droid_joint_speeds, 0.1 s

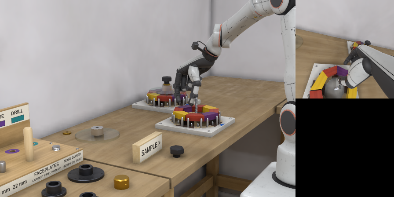R joints 38 10 106 21 43 -41, 586 -271 91, 4 23 -97, 92 -40 -5, 34, tips 21 28 177, 21 105 178, 9 63 99, -14 58 88, -31 56 79. Torso joints 398. Base. Camera -227 1308 503, 52 -83 -22, -85 -53 -1

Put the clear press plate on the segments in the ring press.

[-0.44, -0.14, 0.05, -0.42, -0.20, 0.90, 0.74, 0.000, 0.000, 0.000, 0.000, 0.000, 0.000, 0.004, -0.005, 0.011, 0.001, -0.002, 0.010, 0.000, 0.000, 0.000, 0.000, 0.000, 0.000, 0.00]
